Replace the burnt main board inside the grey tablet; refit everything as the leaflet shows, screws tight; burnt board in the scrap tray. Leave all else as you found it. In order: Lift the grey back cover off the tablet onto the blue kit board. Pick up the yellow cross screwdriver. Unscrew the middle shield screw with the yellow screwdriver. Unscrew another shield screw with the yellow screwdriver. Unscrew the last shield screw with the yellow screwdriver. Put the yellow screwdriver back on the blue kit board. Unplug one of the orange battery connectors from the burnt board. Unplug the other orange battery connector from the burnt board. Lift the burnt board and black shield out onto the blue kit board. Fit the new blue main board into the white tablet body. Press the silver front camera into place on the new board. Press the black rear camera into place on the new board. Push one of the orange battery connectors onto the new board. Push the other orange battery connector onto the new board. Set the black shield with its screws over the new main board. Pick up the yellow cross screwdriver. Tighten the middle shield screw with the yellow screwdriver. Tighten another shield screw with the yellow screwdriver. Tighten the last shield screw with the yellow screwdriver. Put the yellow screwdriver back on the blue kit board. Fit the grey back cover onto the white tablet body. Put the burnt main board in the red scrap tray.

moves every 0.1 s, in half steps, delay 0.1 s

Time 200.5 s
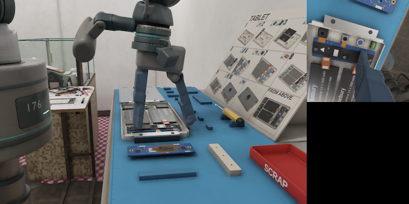C515 R489545366487599499402487488079e440414402

R498482506
R505478516500500496478
R514482529500500494500
R519488537499498492500
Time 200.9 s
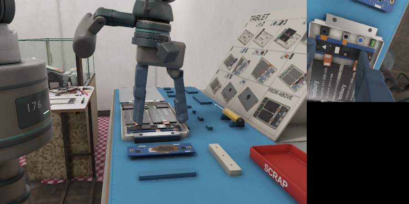C515 R490543367488599499401488488058e439412403

R517492535502498494500
R510494521502498496500
R505494510500500498500
R500496504500500498500
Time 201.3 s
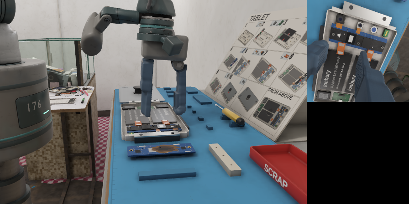C515 R493541373492600499401492487050e438410407

hold
hold
R518490505
R541482509500500500491
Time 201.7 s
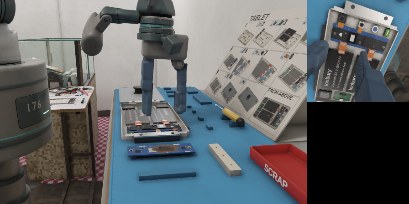C515 R494541373493600499401493487050e438410407

R569480511
R587486513500500500479
R599490514
R603494514500500498490
